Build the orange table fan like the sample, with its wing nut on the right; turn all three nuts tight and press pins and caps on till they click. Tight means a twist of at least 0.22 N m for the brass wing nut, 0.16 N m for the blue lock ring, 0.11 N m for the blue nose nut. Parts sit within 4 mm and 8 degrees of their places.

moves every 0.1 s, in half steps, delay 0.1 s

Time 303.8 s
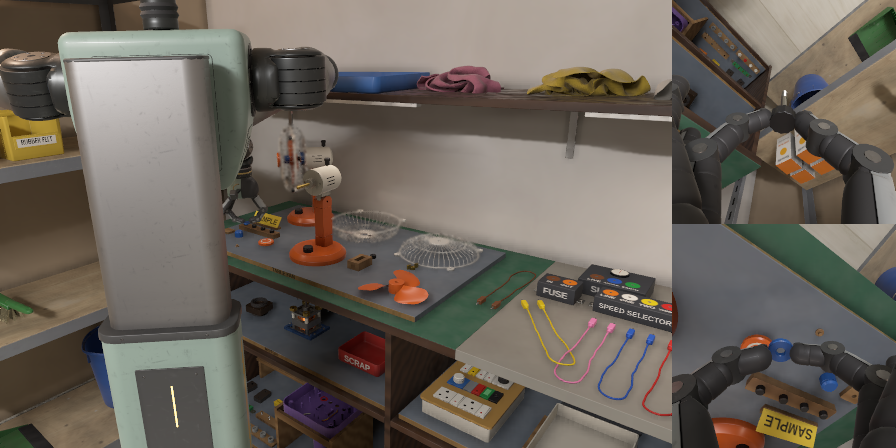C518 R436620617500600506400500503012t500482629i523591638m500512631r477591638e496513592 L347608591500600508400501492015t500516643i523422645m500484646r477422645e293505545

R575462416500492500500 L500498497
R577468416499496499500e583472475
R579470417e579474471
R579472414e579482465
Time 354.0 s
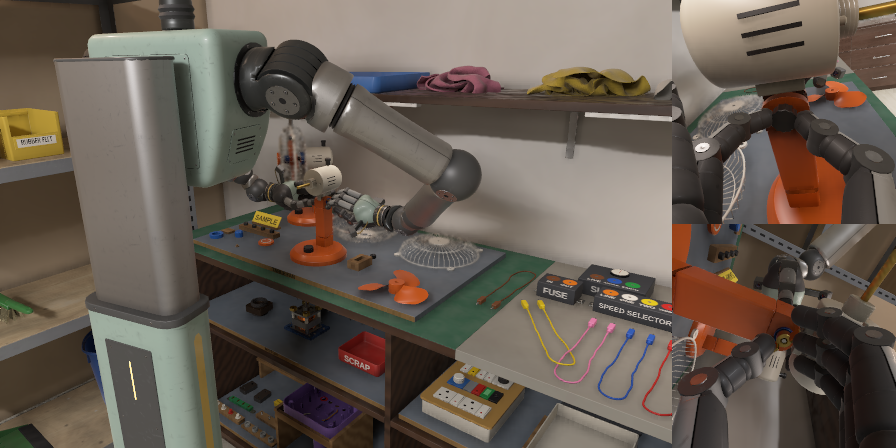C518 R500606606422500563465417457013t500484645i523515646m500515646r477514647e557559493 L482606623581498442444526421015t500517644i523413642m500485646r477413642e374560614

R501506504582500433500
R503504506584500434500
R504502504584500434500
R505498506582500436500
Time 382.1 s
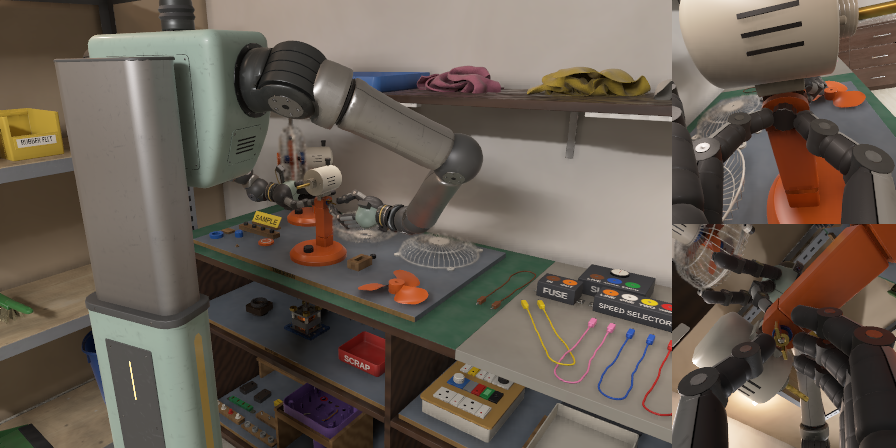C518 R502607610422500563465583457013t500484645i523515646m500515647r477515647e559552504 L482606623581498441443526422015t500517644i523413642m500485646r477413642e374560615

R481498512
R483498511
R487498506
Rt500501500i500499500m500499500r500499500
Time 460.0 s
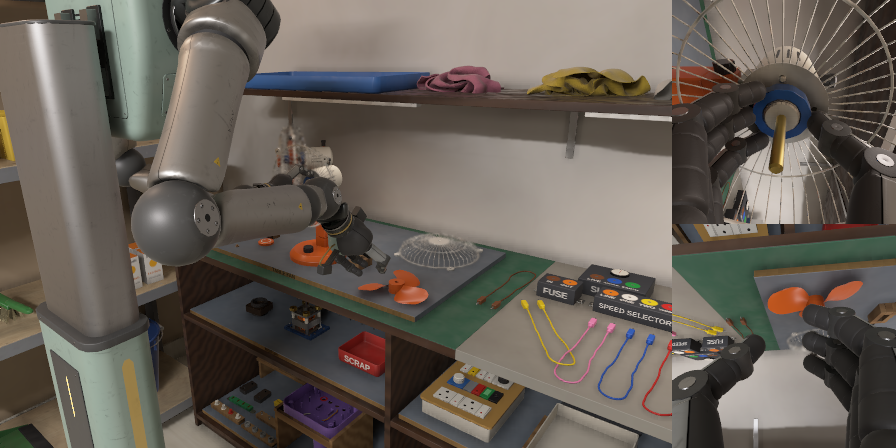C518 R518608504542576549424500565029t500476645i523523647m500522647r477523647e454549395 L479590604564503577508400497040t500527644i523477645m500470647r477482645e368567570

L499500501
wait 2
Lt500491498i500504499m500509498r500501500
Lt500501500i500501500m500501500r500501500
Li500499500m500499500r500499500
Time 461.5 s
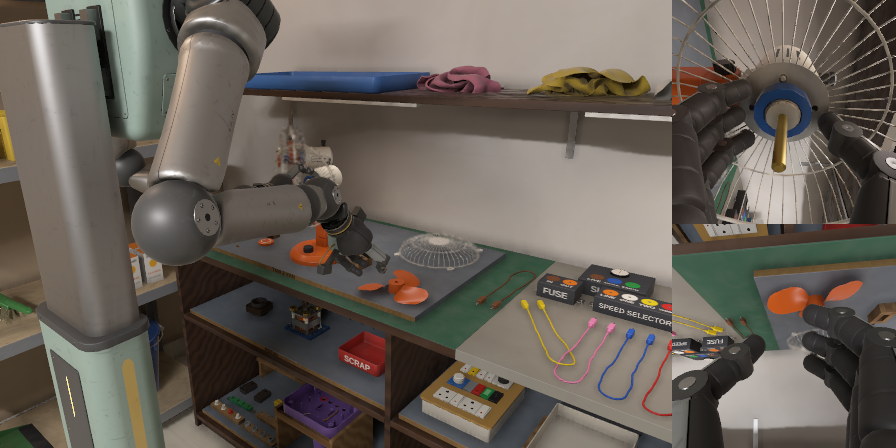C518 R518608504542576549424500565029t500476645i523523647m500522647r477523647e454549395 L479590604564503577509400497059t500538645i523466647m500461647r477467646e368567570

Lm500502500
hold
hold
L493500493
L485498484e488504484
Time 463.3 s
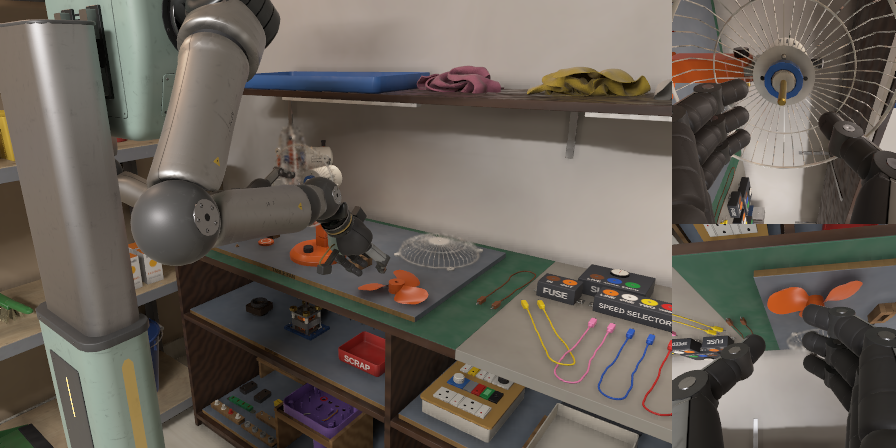C518 R518608504542576549424500565029t500476645i523523647m500522647r477523647e454548395 L467589590564503577509400497056t500538645i523464647m500464646r477464647e357570560

Lt500527503i500446491m500470502r500454495
Lt500530500i500450488m500468499r500450487
Li500465486m500477497r500461483
Lt500516496i500484490r500477485
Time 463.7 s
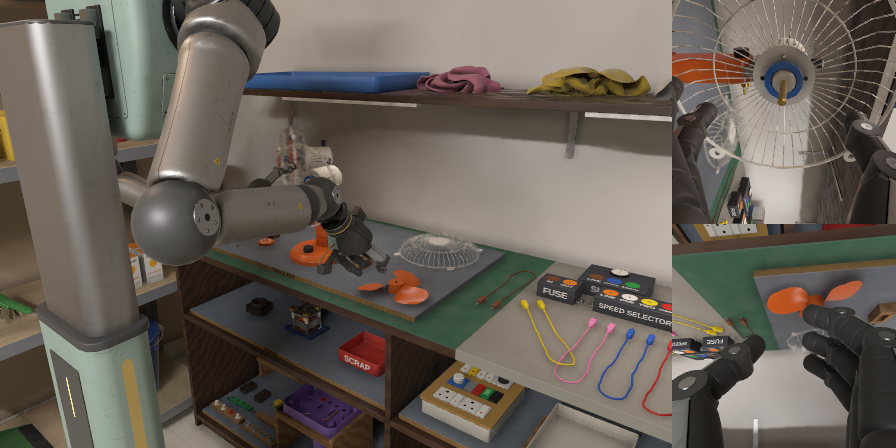C518 R518608504542576549424500565029t500476645i523523647m500522647r477523647e454548395 L467589590564503577509400497113t500564648i523413640m500433649r477415642e357570560

Li500488491r500488490
Lt500505498r500496496
L496500501t500500499m500501500r500496496
L484510504494500503500t500496500m500505500e480498493
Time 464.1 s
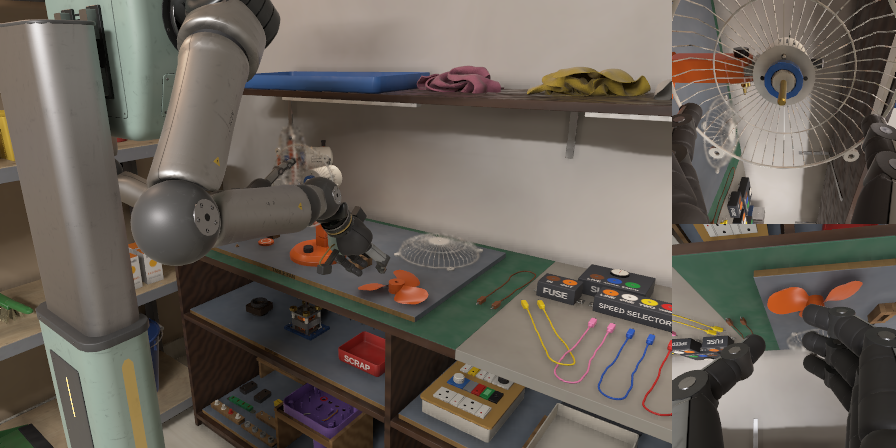C518 R518608504542576549424500565029t500476645i523523647m500522647r477523647e454548395 L467589590564503577509400497126t500574645i523398630m500426647r477402633e357570560

L467524508488500508500t500492500m500508500e459494488
L443542514480500513500t500490500m500510500
L427552518472500517500t500489499m500510499
L420554516469500520500t500491499m500510499
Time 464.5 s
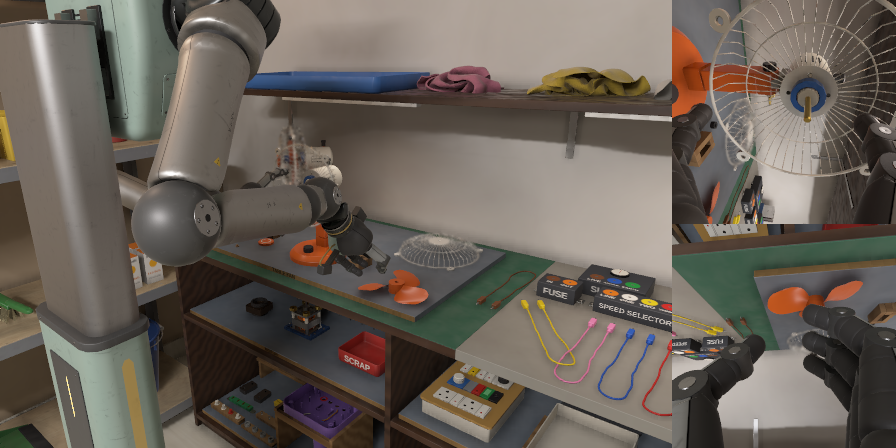C518 R518608504542576549424500565029t500476645i523523647m500522647r477523647e454549395 L457598593563520575518402511109t500564645i523397629m500438647r477402633e345566561

L419548509471498521500t500493500m500510500
L418536496469498523500t500495500m500511500
L421524485468500521500t500494500m500511500
L421512472468500521500t500493500m500512498e445448531
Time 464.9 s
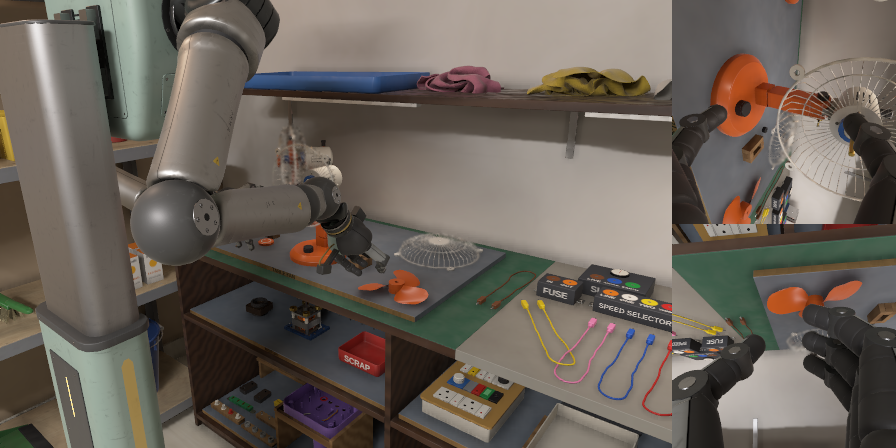C518 R517608504542576549424500565029t500476645i523523647m500522647r477523647e454549395 L439607592557546568533412533090t500557645i523397629m500450647r477402633e331556567

L422504465469498523500t500492500m500511493e455448533
L422500463468498524500t500492500m500512489e458448531
L425500463468498524500t500492499m500511486
L440500470475498517500t500491496m500510490
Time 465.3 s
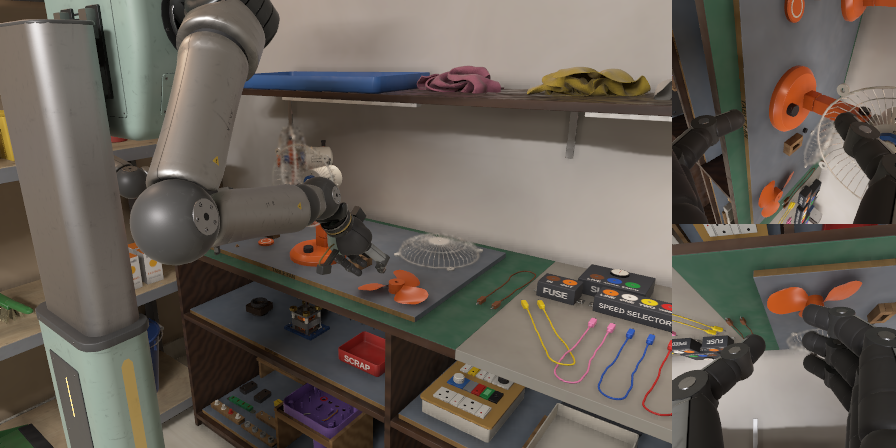C518 R517608504542576549424500565029t500476645i523523647m500522647r477523647e454549395 L422608585546570554546429553066t500549645i523397629m500465636r477402633e321545573

L460498480484498512500t500491492m500510494
L479498489t500491490m500509498
L493500495497500503500t500491487m500503499
L501500499t500490490m500503500
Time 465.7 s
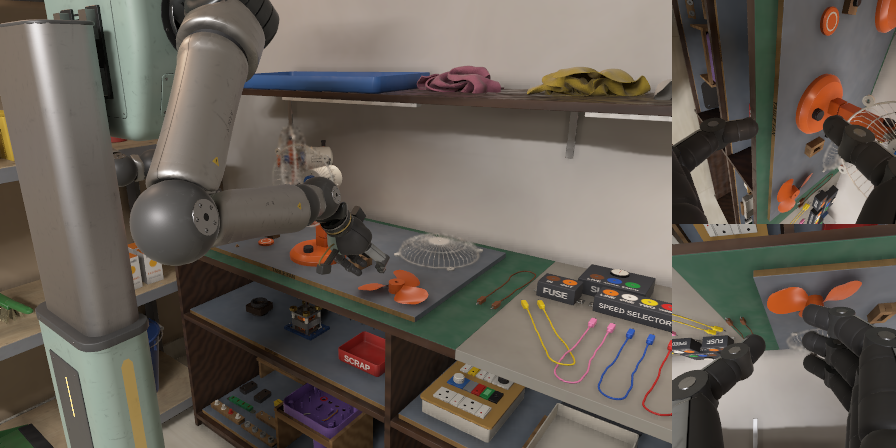C518 R517608504542576549424500565029t500476645i523523647m500522647r477523647e454549395 L416608582542577549550436558044t500537636i523397629m500475631r477402633e318540575

Lt500491493m500502500
Lt500492497
Lt500494500 B501498498
Lt500503503m500504499 B504492492
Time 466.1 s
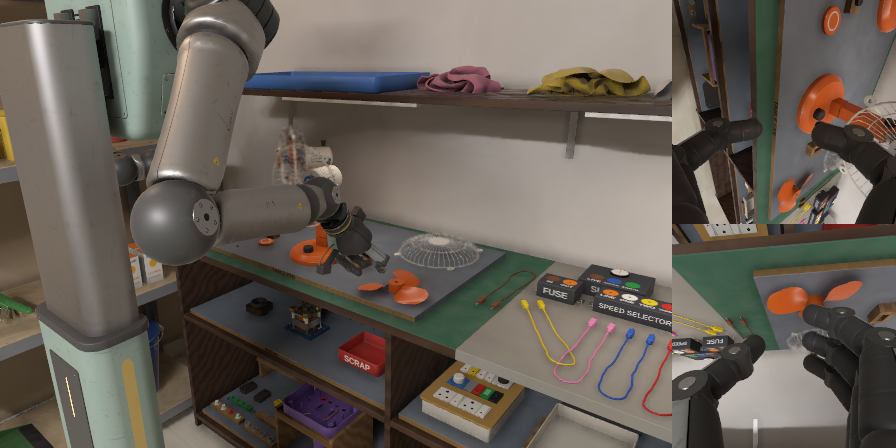C518 R517608504542576549424500565029t500476645i523523647m500522647r477523647e454549395 L417608582541577549550436558034t500529628i523397629m500477631r477402633e318540575

Lt500497501m500501500r500496496 B508482482
Lm500499500 B512471471
R510504496500500503500 Lm500498500 B516461460
B519453452
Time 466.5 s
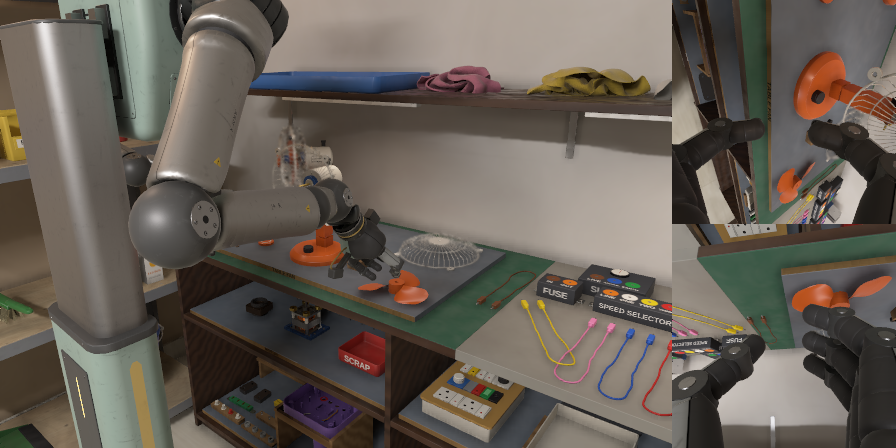C518 R530607491546576545430500571029t500476645i523523647m500522647r477523647e459548387 L436608577546577545554436554031t500526629i523397629m500477630r477402634e338541578

B521446446
Lr500496496 B522441442
B523439438
B524438437
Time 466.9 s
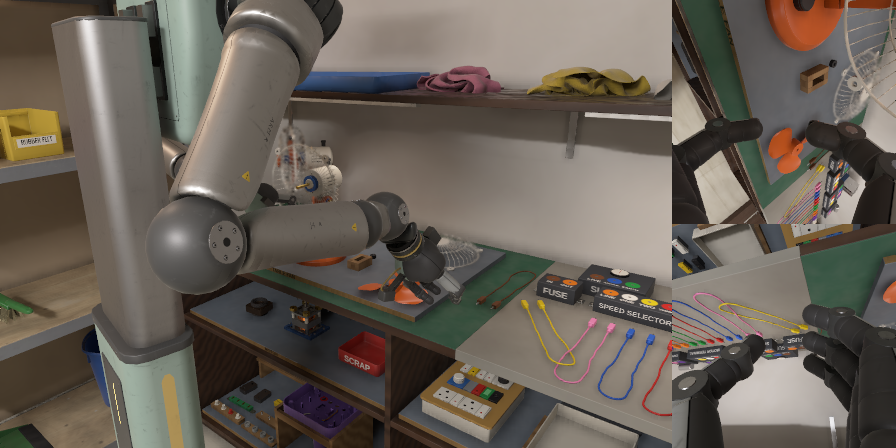C518 R555608460553576537443500582029t500476645i523523647m500522647r477523647e467549370 L478608561553577537563436544031t500525629i523397629m500477630r477403634e381541579

B523440439
B522443443
R496498498 Lr500496497 B520448447
B518456455
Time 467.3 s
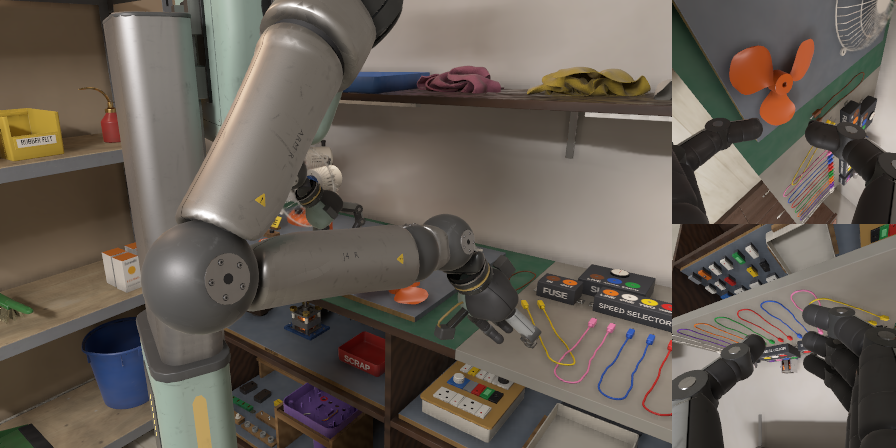C518 R574608425558577527458499591029t500476645i523523647m500522647r477523647e471548352 L516608538558577527570436532031t500525629i523397629m500477630r477403634e423541573

B514464463
Lr500496496 B511474473
B506485484
Lr500496497
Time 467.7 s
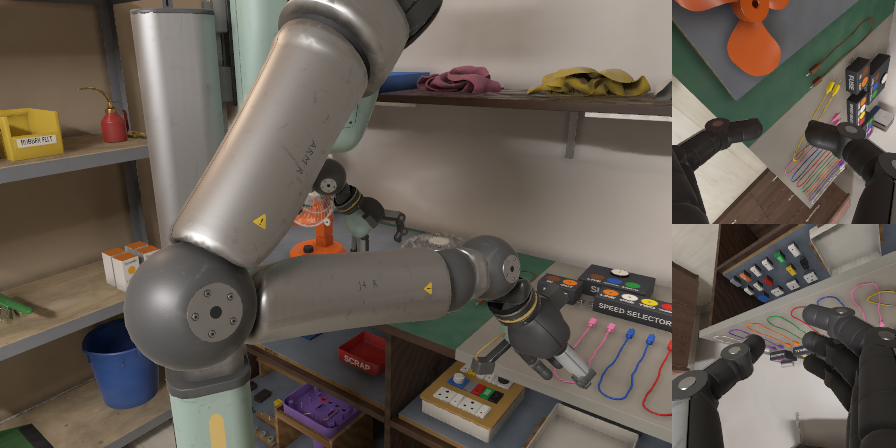C518 R581608406560576522466499594029t500476645i523523647m500522647r477523647e472548343 L532608523560577522572436526031t500525629i523397629m500477630r477401632e443540567

hold
hold
hold
hold
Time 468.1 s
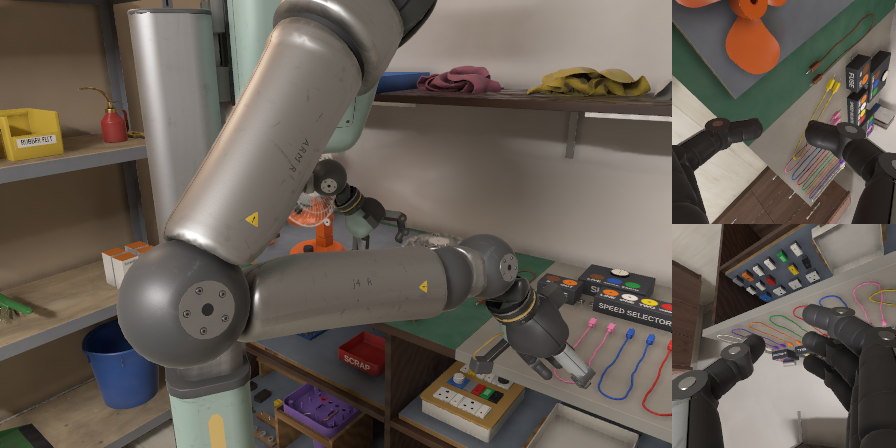C518 R580607407561576522466500594029t500476645i523523647m500522647r477523647e472549343 L531608525560577522572436526031t500525629i523397629m500477630r477397629e443541567

hold
hold
hold
hold
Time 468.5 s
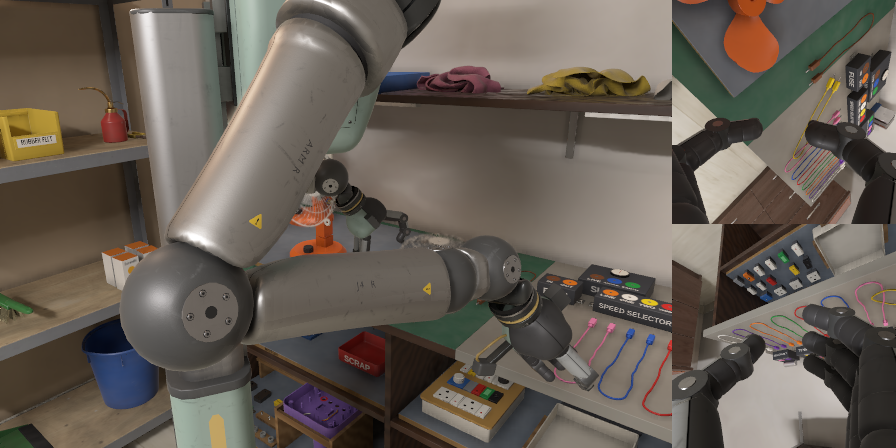C518 R581608407561576522466500594029t500476645i523523647m500522647r477523647e472549343 L532608524560577522572436526031t500525629i523397629m500477630r477397629e443541567

L503506519490490501500
L510512537480480505500
L510514550477474507500
L509514551478474509500e506426546
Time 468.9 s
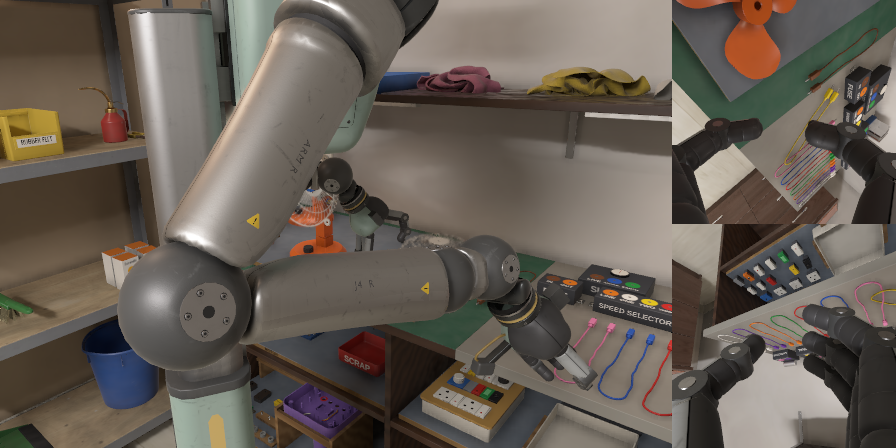C518 R580608407561576522466500594029t500476645i523523647m500522647r477523647e472549343 L533610530556580520569441541031t500525629i523397629m500477630r477397629e445531575

L508514550478474509500
L505516550477474507500
L507518556476468509500
L507520561473464512500
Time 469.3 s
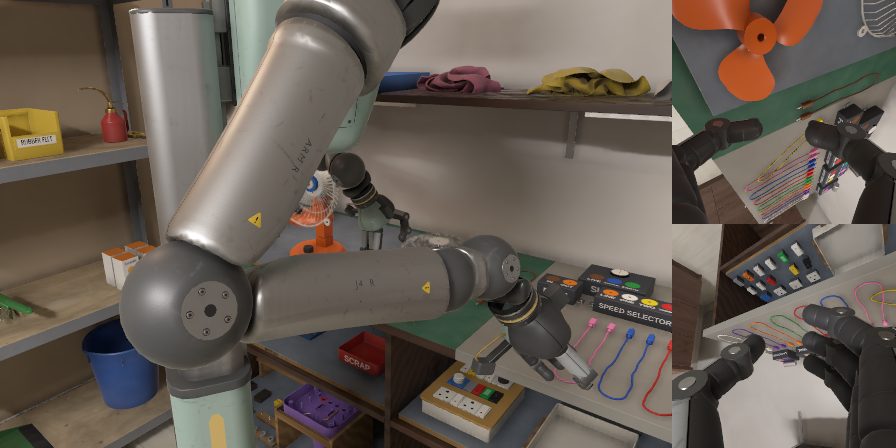C518 R580608407561576522466500594029t500476645i523523647m500522647r477523647e472548343 L535614542547586517561454564031t500525629i523397629m500477630r477397629e448520581

L507522567471460513500
L505528577470452517500
L505532582469444520500
L500534584471438521500
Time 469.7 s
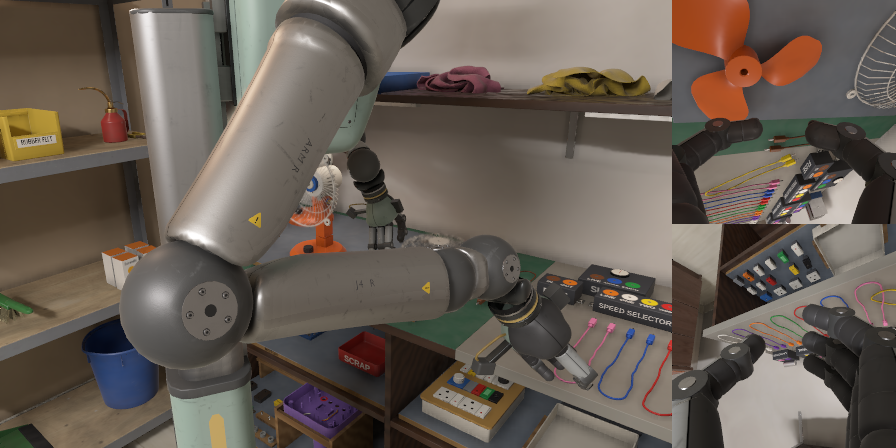C518 R580608407561576522466500594029t500476645i523523647m500522647r477523647e472548343 L537620558532594512538476589031t500525629i523397629m500477630r477397629e452520583

L495536580472436523500
L492536580476438522500
L489534583481440520500
L479528584485450519500
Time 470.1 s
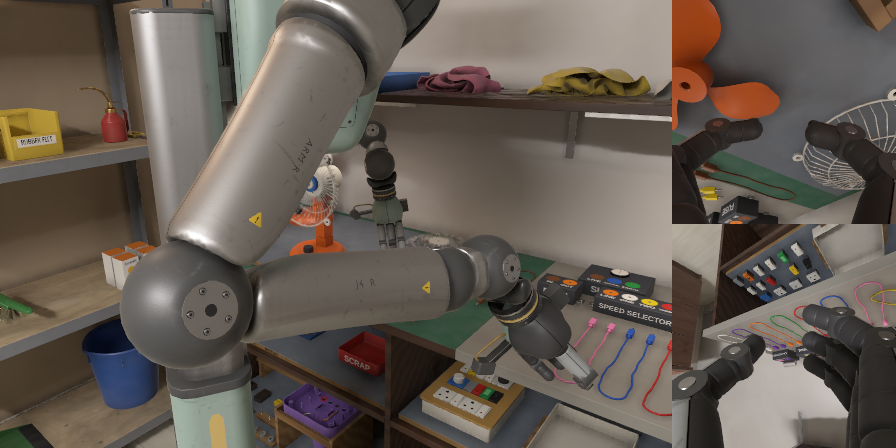C518 R581608407561576522466500594029t500476645i523523647m500522647r477523647e472548343 L536627574515599505500495600031t500525629i523397629m500477630r477397629e458524582

L469522588489458518500
L460516596494468514500
L453510597498478510500
L458506579500484506500
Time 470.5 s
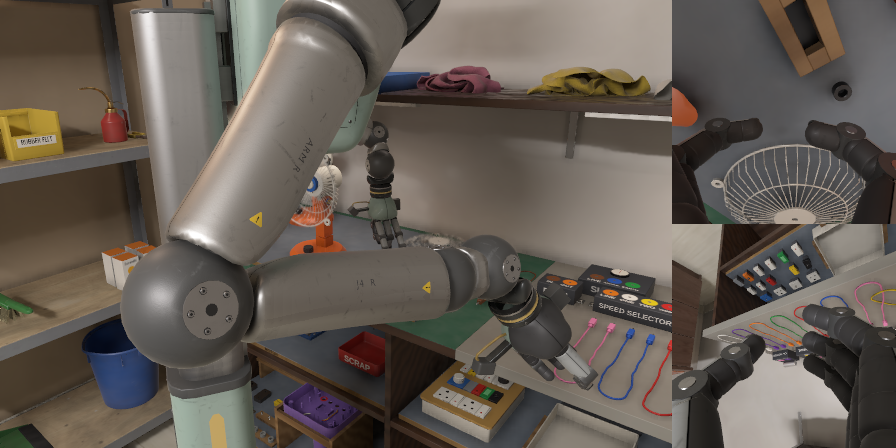C518 R581608407561576522466500594029t500476645i523523647m500522647r477523647e472548343 L528632597502600500470501595031t500525629i523397629m500477630r477397629e463527581

L468504557500490506500
L485500528500496503500
hold
hold
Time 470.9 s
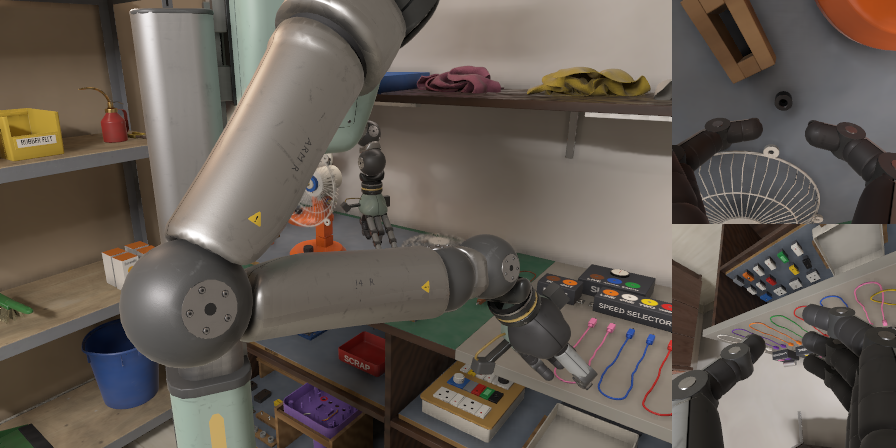C518 R581608407561576522466500594029t500476645i523523647m500522647r477523647e472548343 L524633605500600499465501594031t500525629i523397629m500477630r477397629e464526582

L499498499
hold
L499500499
L500508497
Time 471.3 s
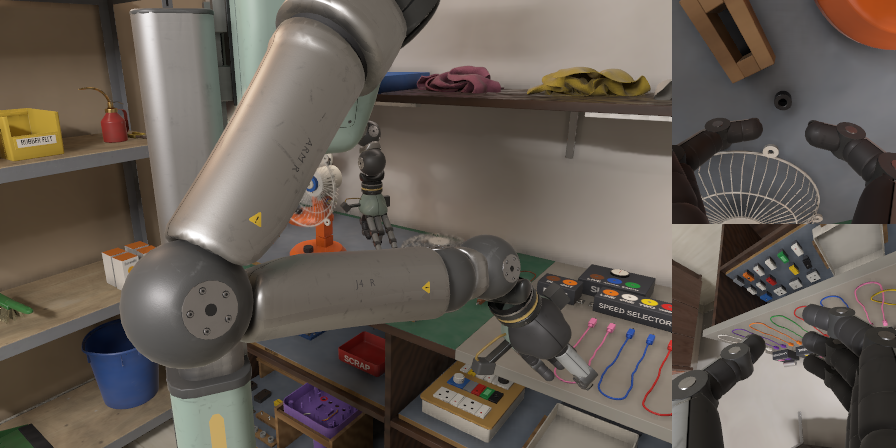C518 R580608407561576522466500594029t500476645i523523647m500522647r477523647e472548343 L524633605500600500466500594031t500525629i523397629m500477630r477397629e464526582

L500522497
L502538496503502500500
L503546497
L501538499
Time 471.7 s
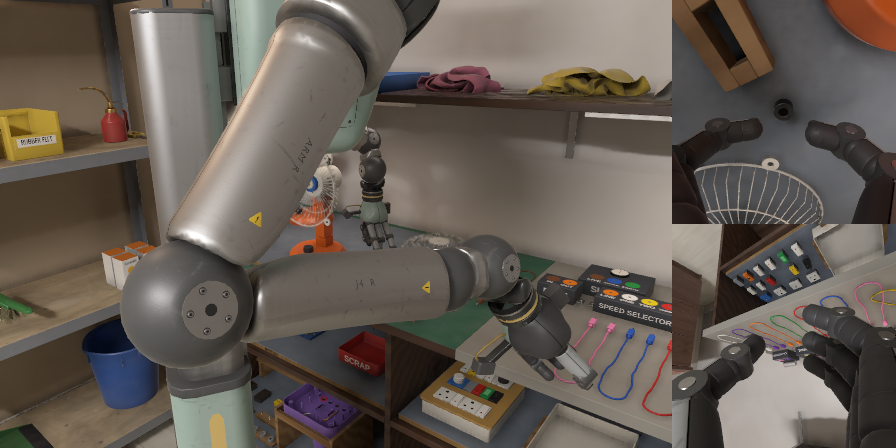C518 R581608407561576522466500594029t500476645i523523647m500522647r477523647e472548343 L524639605500600500466500594031t500525629i523397629m500477630r477397629e466529580

L500528497
L499516499
L499508499
L499502499
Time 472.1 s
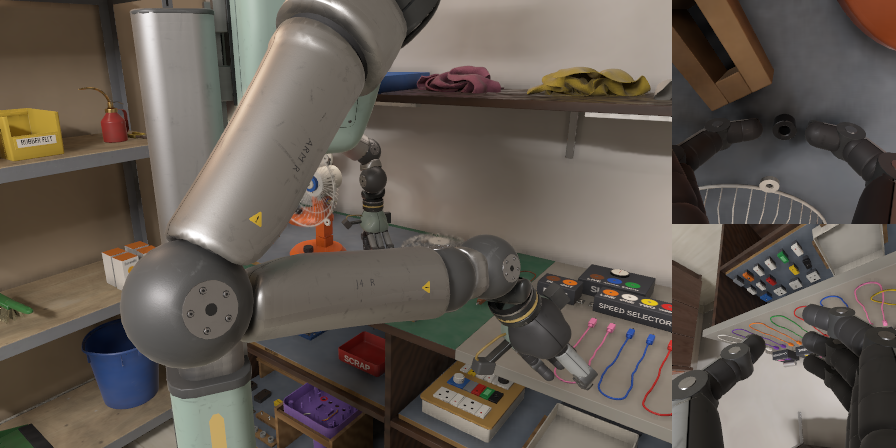C518 R581608407561576522466500594029t500476645i523523647m500522647r477523647e472548343 L524645605500600501466499594031t500525629i523397629m500477630r477397629e469533578

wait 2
Lt500498500m500501500
Lt500495500m500505500
hold
Lm500505500
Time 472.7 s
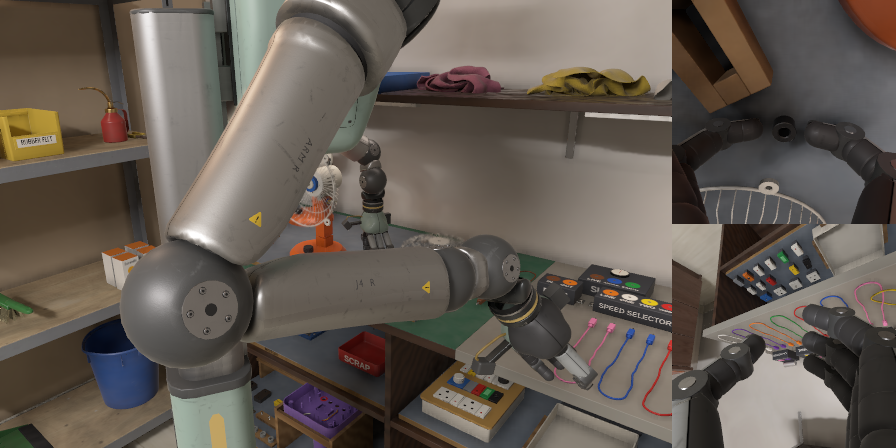C518 R581608407561576522466500594029t500476645i523523647m500522647r477523647e472548343 L524646605500600501466499594026t500523629i523397629m500479630r477397629e469533578

Lt500497500m500505500
Lt500497500m500505500
Lm500505500
Lt500496499m500505500
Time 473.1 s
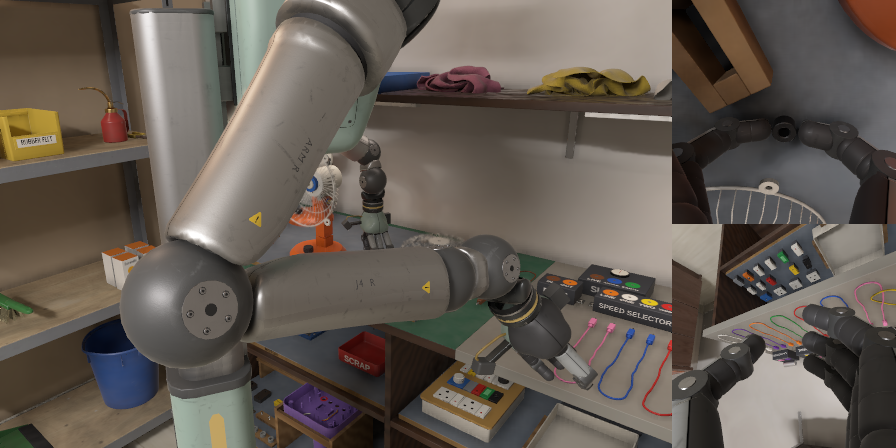C518 R581608407561576522466500594029t500476645i523523647m500522647r477523647e472548343 L524646605500600501466499594017t500519630i523397629m500485630r477397629e469533578

Lt500496499m500505500
Lt500499499m500502499r500501501
Lt500496497i500502502m500508495r500505504
Lt500493495i500506505m500513491r500506505
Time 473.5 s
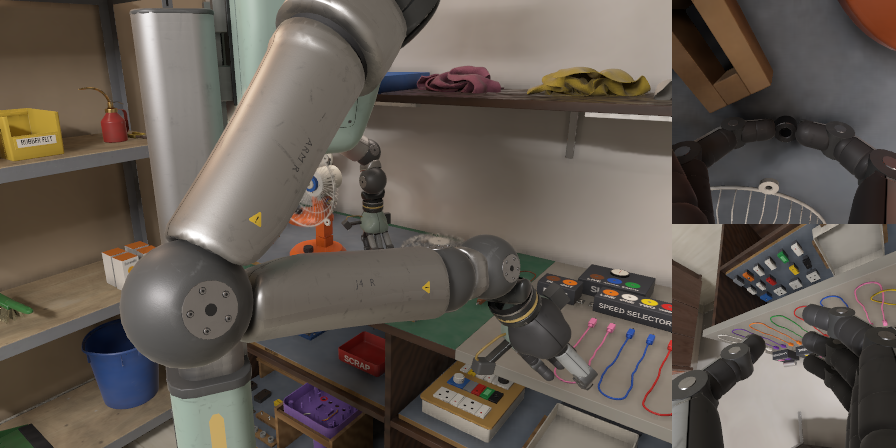C518 R581608407561576522466500594029t500476645i523523647m500522647r477523647e472548343 L524646605500600501466499594014t500518629i523397629m500487631r477397629e469533578

Lt500492495i500508506m500514491r500506505
Lt500491495i500507506m500514492r500506505
Li500506505m500514493r500506505
Lt500492496i500506505r500506505
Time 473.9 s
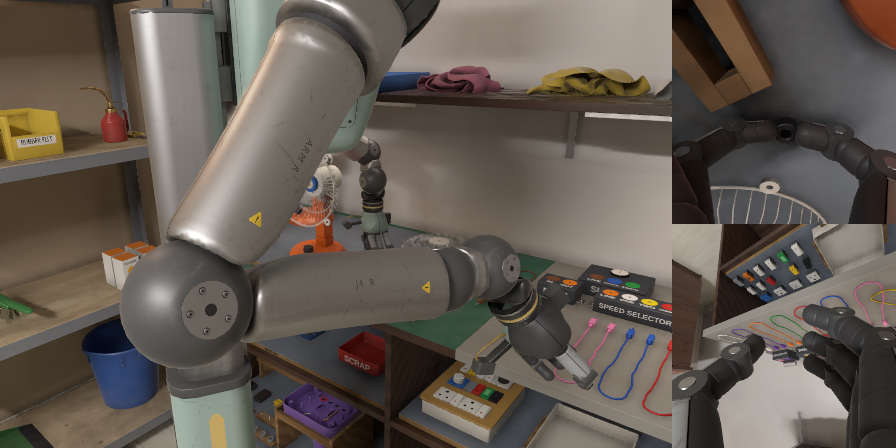C518 R581608407561576522466500594029t500476645i523523647m500522647r477523647e472548343 L524645605500600500466500594011t500517628i523402633m500488629r477402633e469533578

Li500507505r500506505
Li500508506m500514492r500506505
R499496499 L499496499
R497494497 L499490501r500507505
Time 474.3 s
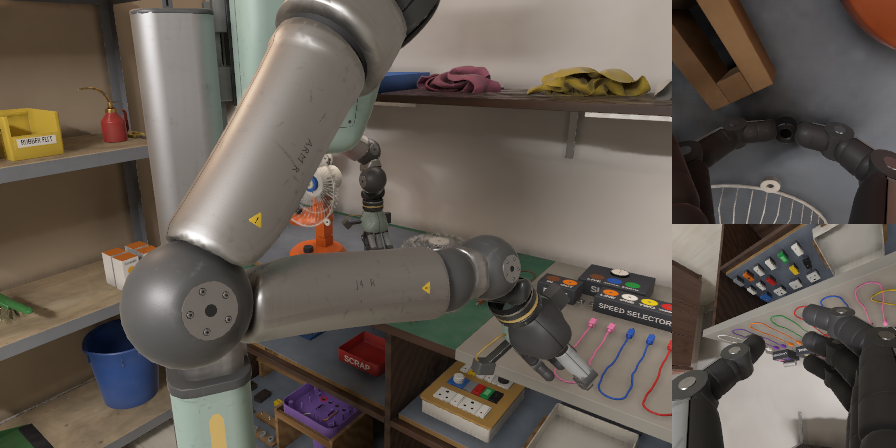C518 R581608407561576522466500594029t500476645i523523647m500522647r477523647e472548343 L525645604500600500466500594011t500517628i523405636m500488630r477405636e469533578

L499472501
R499498499500498500500 L503454494
L521448473507500496500
L540452452512500492500
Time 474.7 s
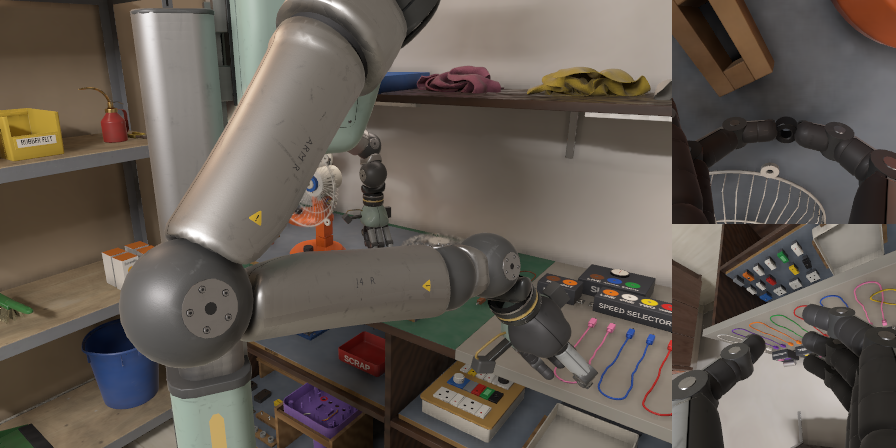C518 R580607407560577522466500594029t500476645i523523647m500522647r477523647e472548342 L525640605500600500466500594011t500517628i523411640m500488630r477411640e467530580

L548460434515500487500
L543466428518500484500
L515472424523500481500
L483472431528500477500
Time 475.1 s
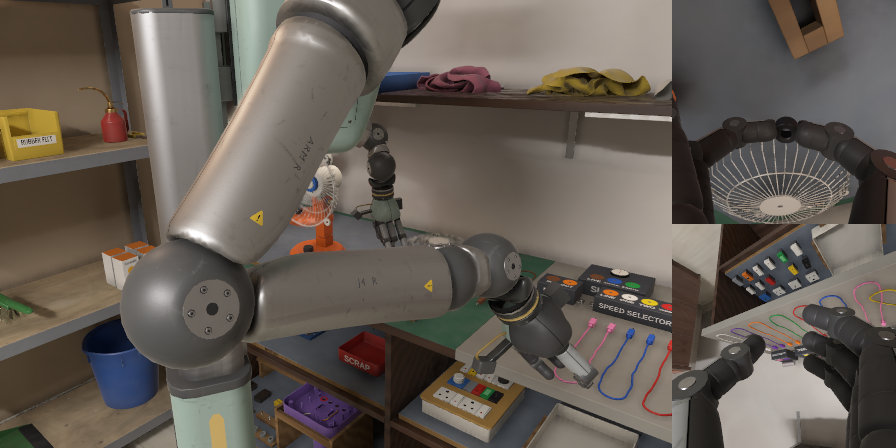C518 R581607407560577522465500594029t500476645i523523647m500522647r477523647e472548342 L535630590511599513466491594011t500517628i523411640m500488630r477411640e459526581

R497498497 L463474433528502474500
L455476436528502474500
L457480444525500477500
L469484458519500482500
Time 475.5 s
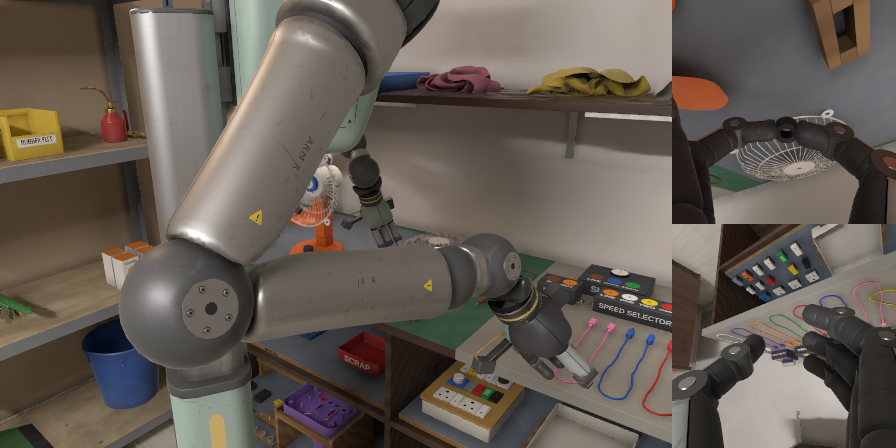C518 R580607407560576522465500594029t500476645i523523647m500522647r477523647e472548342 L528625577527590533464478591011t500517628i523411640m500488630r477411640e447517582

L476486468516500485500
L480488469515500487500
L479488468515500487500
L477488469515500487500
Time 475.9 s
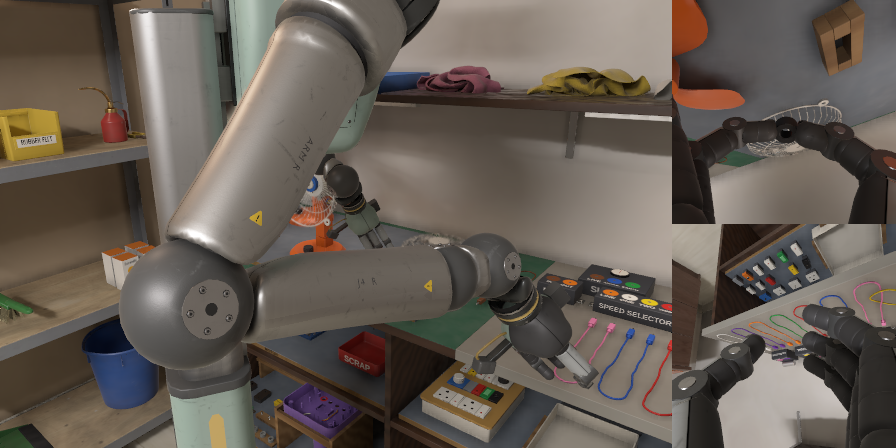C518 R580607407560577522465500594029t500476645i523523647m500522647r477523647e472548342 L522623570536583543461471588011t500517628i523411640m500488630r477411640e443518580

L476488471515500487500
L479488474515500487500e479564459
L477488475516500488500e474568451
L470484468522500483500e461580430
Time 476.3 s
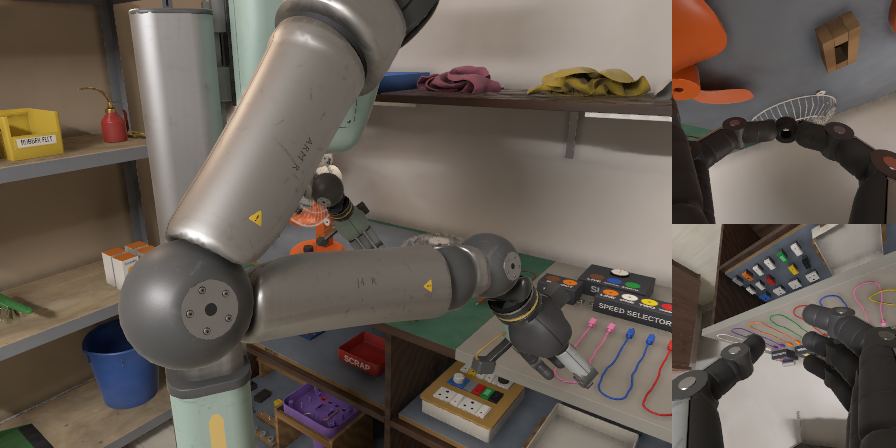C518 R580607407560576522465500594029t500476645i523523647m500522647r477523647e472548342 L517620564543575550459467585011t500517628i523411640m500488630r477411640e438529573

L457478458529500476500e441584405
L442472469534498475500e418560396
L437466490534498475500e409522404
L434462517531500474500e417488433
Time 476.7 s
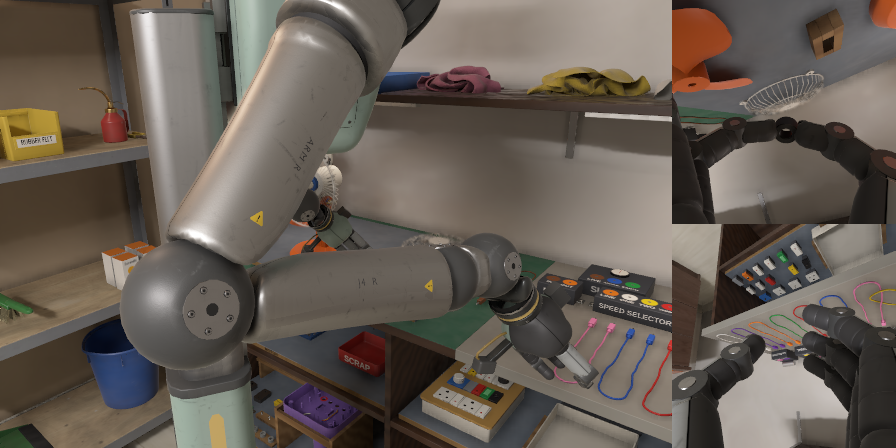C518 R580607407560577522465500594029t500476645i523523647m500522647r477523647e472548342 L509616558552559561454459579011t500517628i523411640m500488630r477411640e428540559

L433460542529500476500e432468462
L434458561526500479500e446456479
L432458571525500480500t500492497m500515491r500501501e455452487
L430456575525500480500e458456484
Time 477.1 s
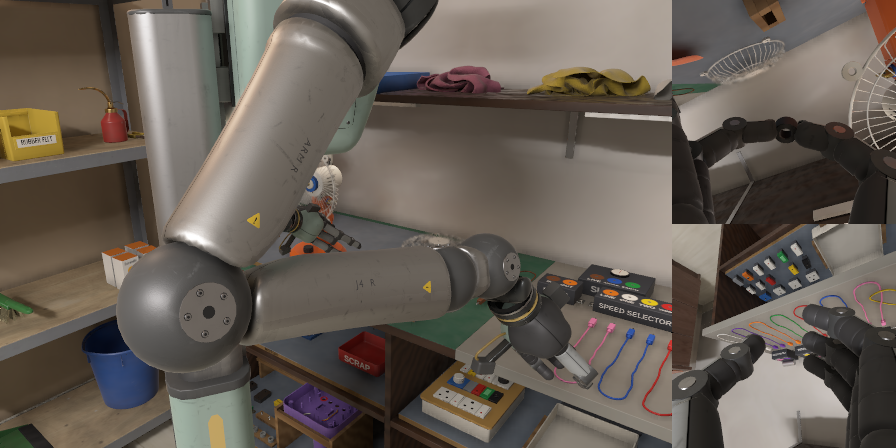C518 R580607406560576522465500594029t500476645i523523647m500522647r477523647e472548342 L495607565561535571446452569011t500517628i523411640m500488630r477411640e413534549

L430456575525500480500e461464478
L430454575525500480500e464470473
L433454575523500481500e465480462
L443462563519498482500e471492456
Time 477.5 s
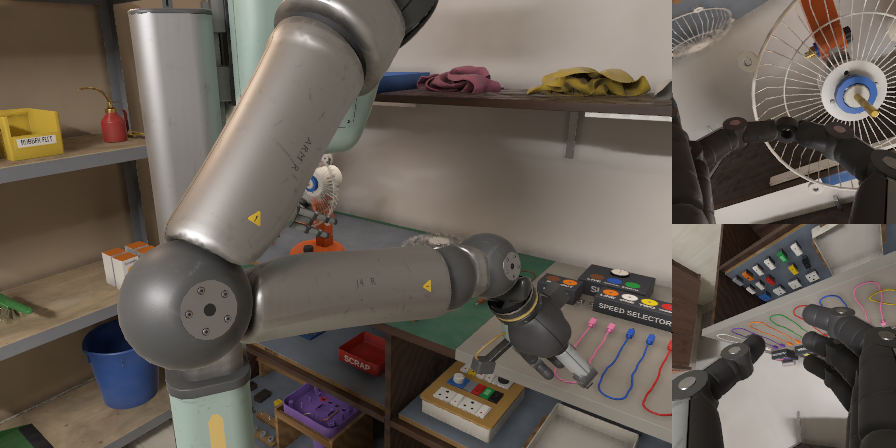C518 R580607407560576522465500594029t500476645i523523647m500522647r477523647e472548342 L480597582565513575439449561011t500517629i523411640m500488630r477413641e404525546

L457472545515498487500e479498462
L478484526e488502475
L492494510504500499500
hold
